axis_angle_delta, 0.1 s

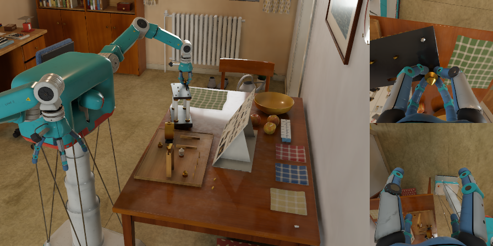R 359 -482 1209, -1 0 -100, -76 65 1, 126, tips 0 -73 123, 72 0 123, 0 72 123, -72 0 123. L 260 733 964, 0 0 -100, -88 47 0, 19, tips 0 16 123, 16 0 122, 0 -17 123, -16 0 122. Base. Camera 1064 -1227 1847, -33 81 -48, 92 39 2

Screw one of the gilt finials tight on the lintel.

right position: 0.0 0.0 0.0
left position: 0.1 0.0 0.1; rotation: 0.00 0.00 -1.00 27.0; gripper: 0.4; thumb: 0.0 -1.5 -0.8; index: -1.9 0.0 -1.0; middle: 0.0 1.9 -1.0; ring: 1.7 0.0 -1.0
